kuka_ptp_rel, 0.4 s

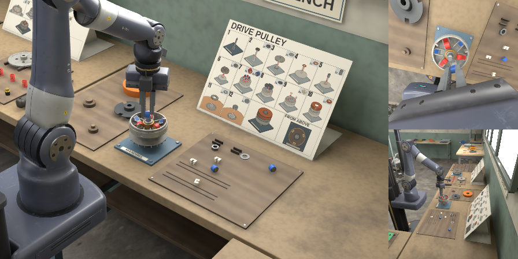R joints 3 15 106 -1 59 -36, 395 -25 136, 0 -1 -100, 54 -84 0, 13. Torso joints 447. Base. Camera -681 -969 1000, 68 49 -54, 61 -79 5

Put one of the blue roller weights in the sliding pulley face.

PTP_REL {A1 0.04, A2 2.37, A3 1.87, A4 0.04, A5 -4.18, A6 -0.19}
GRIP(8.1)
